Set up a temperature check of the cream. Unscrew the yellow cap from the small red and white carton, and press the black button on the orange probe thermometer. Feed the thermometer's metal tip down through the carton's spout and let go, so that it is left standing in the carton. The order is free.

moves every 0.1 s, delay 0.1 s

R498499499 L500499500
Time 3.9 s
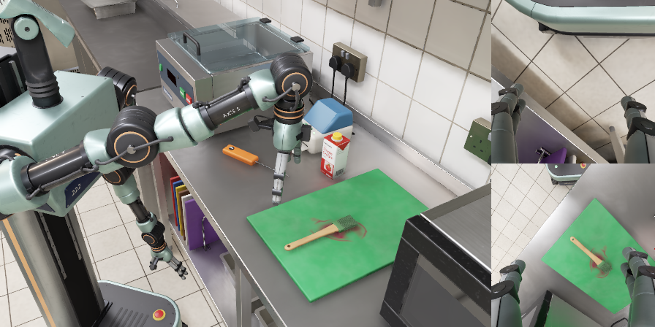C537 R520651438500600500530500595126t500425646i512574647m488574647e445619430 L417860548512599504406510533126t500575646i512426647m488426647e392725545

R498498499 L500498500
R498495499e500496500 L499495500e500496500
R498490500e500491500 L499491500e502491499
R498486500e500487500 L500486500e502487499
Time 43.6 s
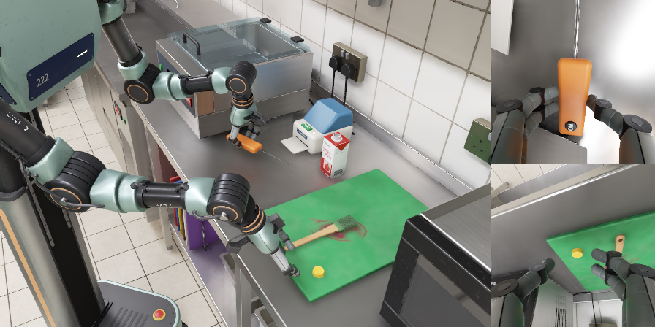C537 R522687411552585511478501598048t500467646i512532647m488532647e414641423 L499690535504597522431519430034t500525645i512474646m488474646e424651547

L518477500513514496500
L518477500513514496500
L519476499513514496500
L518477499513513497500
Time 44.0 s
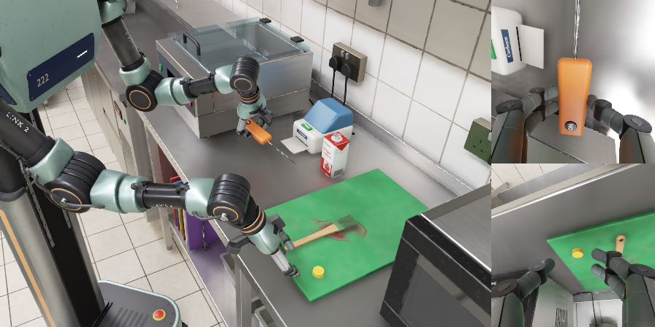C537 R522687411552585511478501598048t500467646i512532647m488532647e414641423 L507681535514592536421532448034t500525645i512474646m488474646e427651539

L518477498513513497500
L519477498513514496500
L519477498513514496500
L518477497513513496500
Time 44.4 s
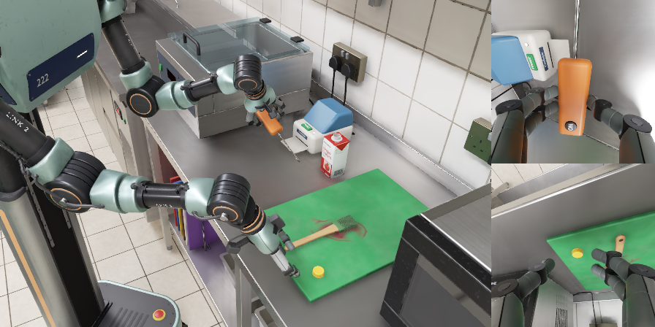C537 R522687411552585511478501598048t500467646i512532647m488532647e414641423 L517670535529582550414545476034t500525645i512474646m488474646e429650528

L517477497513512496500
L517477496514513496500
L517478496514513497500
L517478496514513497500
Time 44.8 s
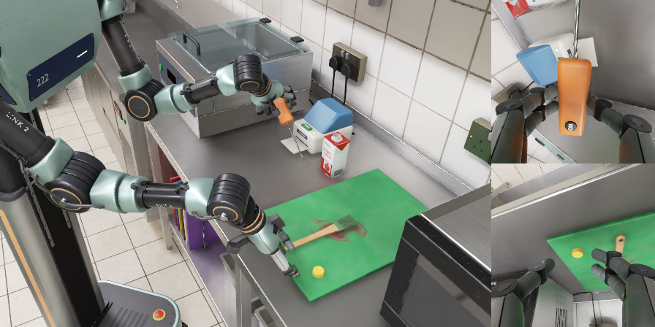C537 R522687411552585511478501598048t500467646i512532647m488532647e414641423 L526661534543569558414551502034t500525645i512474646m488474646e430649521

L518477495514513496500
L517477495514512496500
L516478495514512496500
L516478494514512496500
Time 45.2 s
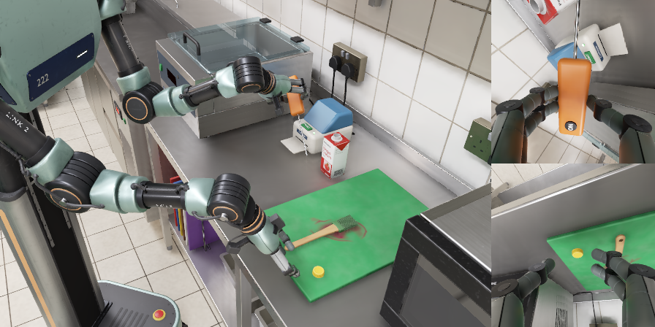C537 R522687411552585511478501598048t500467646i512532647m488532647e414641423 L533652532555556561419552525034t500525645i512474646m488474646e430648517

L516478494514512496500
L517478493514512496500
L516478493514512496500
L515479492514512496500
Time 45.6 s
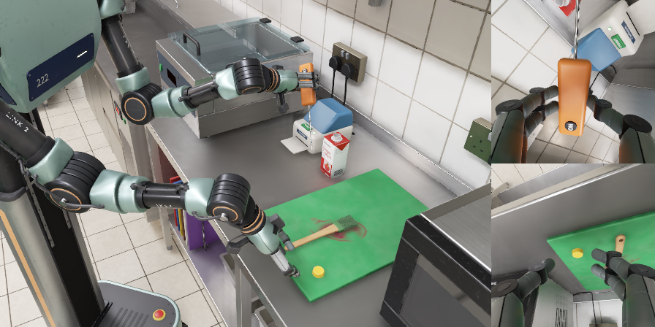C537 R522687411552585511478501598048t500467646i512532647m488532647e414641423 L541643529569540560428548550034t500525645i512474646m488474646e430648515

L514478491515512496500
L514479490515512496500
L513480489515511496500
L513481489515511496500
